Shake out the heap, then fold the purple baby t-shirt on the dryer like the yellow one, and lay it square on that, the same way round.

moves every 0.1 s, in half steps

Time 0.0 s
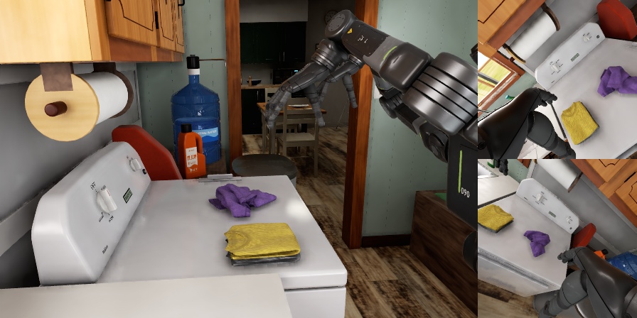C516 R577537540500600500400500504096t515488623i521606624m504606625r487607622l472604602e643541580 L533537460500600500600500496096t515512623i521394624m504394625r487393622l472396602e578516387

R501498497 L501498497
B501498500
B503491502
R502498499 B505482503
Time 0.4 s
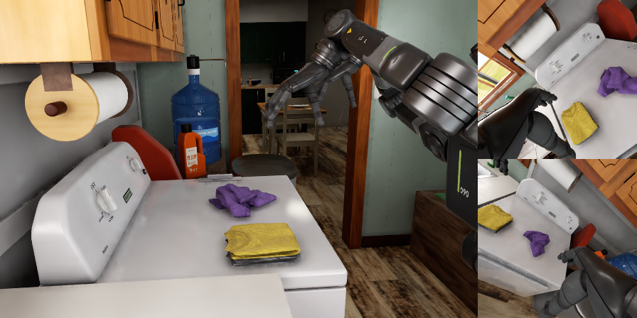C516 R576537541500600500400500503096t515488623i521606624m504606625r487607622l472604602e642541581 L532537461500600500600500497096t515512623i521394624m504394625r487393622l472396602e578516388

B508473505
B510465506
B512458508
B514452508
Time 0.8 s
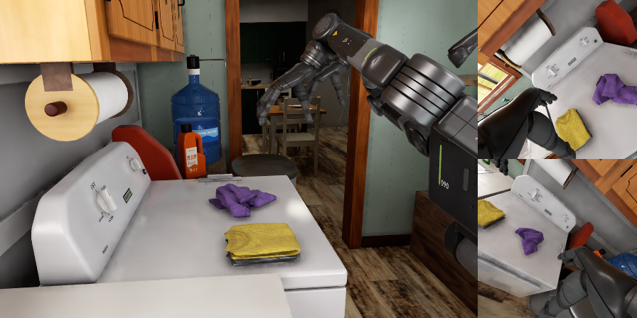C516 R570537556500600500400500502096t515488623i521606624m504606625r487607622l472604602e636541595 L528537476500600500600500499096t515512623i521394624m504394625r487393622l472396602e575516402

L502498499 B516448509
B517445510
B517443510
B518442510
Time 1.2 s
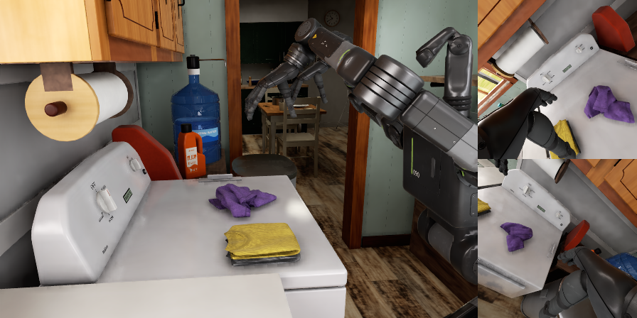C516 R560537579500600500400500499096t515488623i521606624m504606625r487607622l472604602e625541619 L520537497500600500600500501096t515512623i521394624m504394625r487393622l472396602e570515423

B517444510
B516446510
B515449509
B514455508
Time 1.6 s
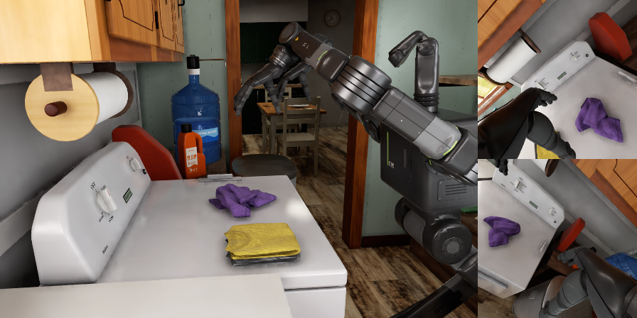C516 R550538599500600500400500496096t515488623i521606624m504606625r487607622l472604602e614540641 L513537516500600500600500504096t515512623i521394624m504394625r487393622l472396602e565516444

B512461507
B509469506
B506477504
B504486503
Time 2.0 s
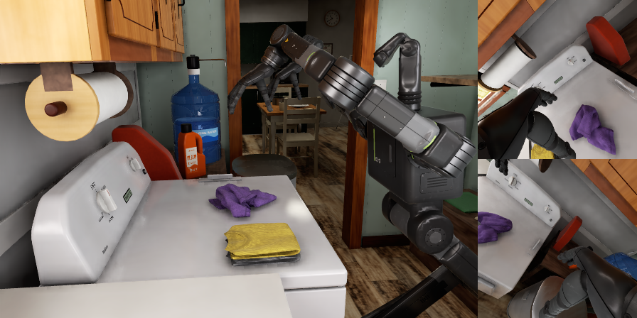C516 R544538610500600500400500494096t515488623i521606624m504606625r487607622l472604602e606540655 L508537527500600500600500506096t515512623i521394624m504394625r487393622l472396602e561516456

hold
hold
hold
hold
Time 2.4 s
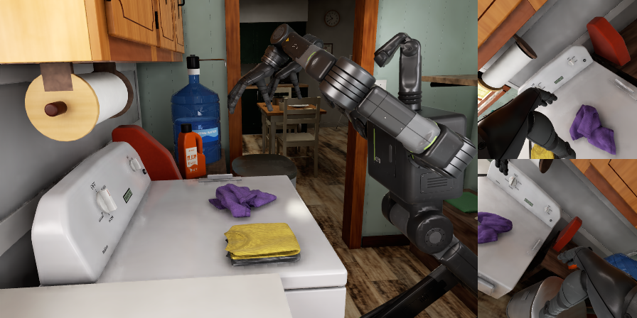C516 R544537609500600500400500494096t515488623i521606624m504606625r487607622l472604602e606540656 L508537525500600500600500506096t515512623i521394624m504394625r487393622l472396602e561516457

hold
hold
hold
hold
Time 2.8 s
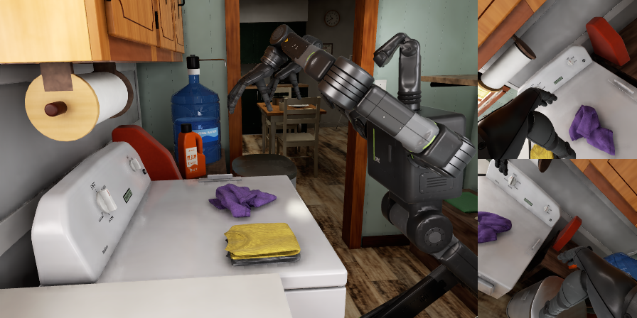C516 R544538610500600500400500494096t515488623i521606624m504606625r487607622l472604602e606541656 L508537527500600500600500506096t515512623i521394624m504394625r487393622l472396602e561516458

hold
R504492498 L504492498e495504507
R504480500e488498499 L504480500e488508511
R504464500e479488500 L505464502e485504515
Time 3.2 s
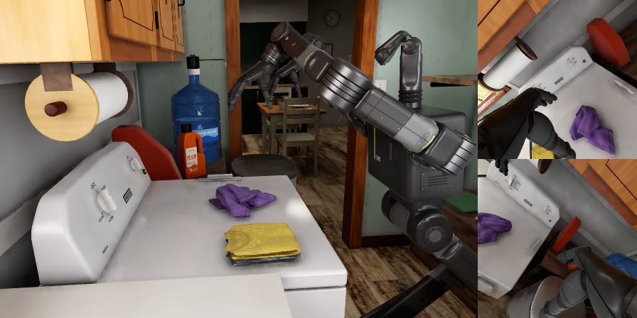C516 R544535610500600500400500494096t515488623i521606624m504606625r487607622l472604602e605540656 L509534527500600500600500506096t515512623i521394624m504394625r487393622l472396602e560516459

R504452498e478474498 L504450498501500502500e487494518
R503442496e479464495 L503442496e492486523
R503448496e483468493 L503450496e495484521
R501458497e489472497 L501460497e496484518
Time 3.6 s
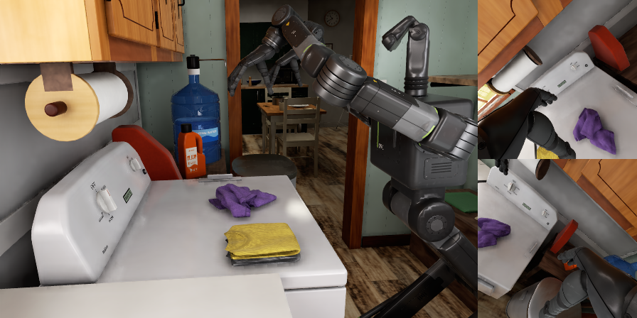C516 R545524610500600500400500494096t515488623i521606624m504606625r487607622l472604602e600533655 L509523527499600500600500506096t515512623i521394624m504394625r487393622l472396602e558514462

R501462497e492474498 L501464497e495484516
R501462497e492474498 L501464497e497482515
R499466498e489478497 L501468497e497486515
R498470496e484484495 L499472498499500498500e494494519
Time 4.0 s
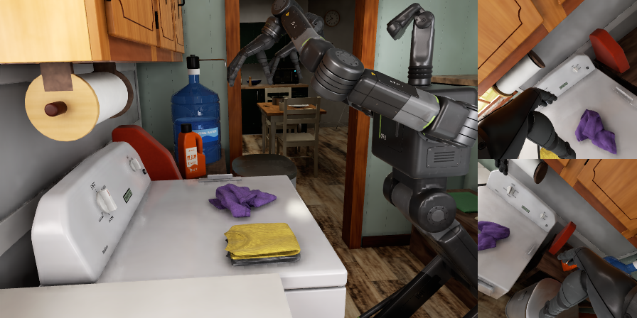C516 R544517610500600500400500494096t515488623i521606624m504606625r487607622l472604602e598527654 L509516527500600500600500506096t515512623i521394624m504394625r487393622l472396602e557511465

R500478496e490488498 L499478498e492500518
R501490497e493498499 L499492498e491508514
Le495512507
hold
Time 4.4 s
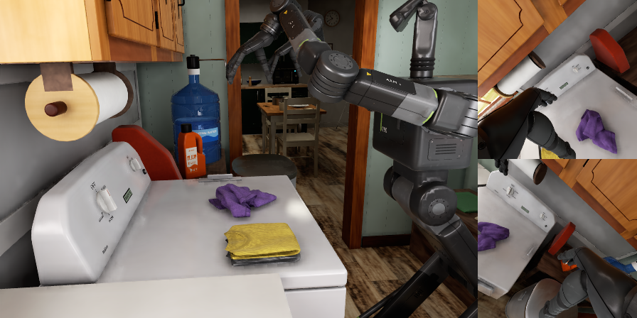C516 R544515610500600500400500494096t515488623i521606624m504606625r487607622l472604602e596526654 L508515527500600500600500506096t515512623i521394624m504394625r487393622l472396602e555512467

hold
hold
E505502
E527511
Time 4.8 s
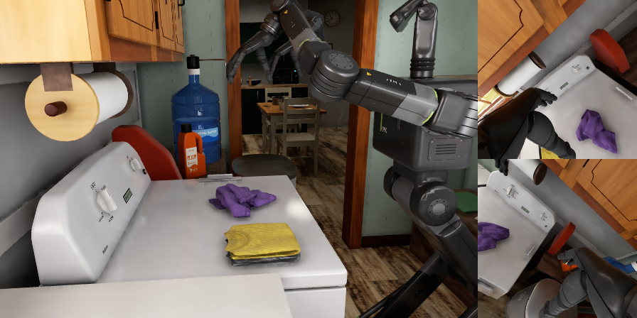C516 R544515610500600500400500494096t515488623i521606624m504606625r487607622l472604602e595526653 L508515527500600500600500506096t515512623i521394624m504394625r487393622l472396602e555512468

E558523
E587535
E601541
E596539
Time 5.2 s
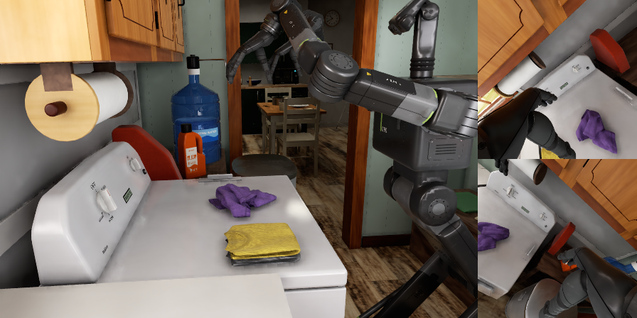C516 R544515610500600500400500494096t515488623i521606624m504606625r487607622l472604602e595526653 L508515527500600500600500506096t515512623i521394624m504394625r487393622l472396602e555512468

E570528
hold
hold
hold
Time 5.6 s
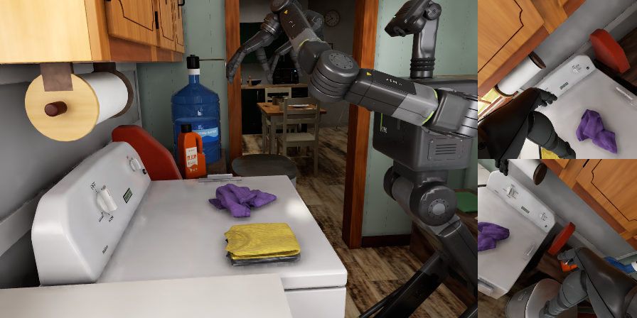C516 R544515610500600500400500494096t515488623i521606624m504606625r487607622l472604602e595526653 L508515527500600500600500506096t515512623i521394624m504394625r487393622l472396602e556512468

hold
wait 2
R502498496 Lm500501500r500501500
R499506488500498500500t500506501i500494501m500494500r500494500l500496502 L502504494500502500500t500494501i500506501m500506500r500506500l500504502
R495516480500494500500t500511501i500489501m500488500r500488500l500491504e512502505 L503514488500506500500t500489501i500511501m500512500r500512500l500509504e499506480
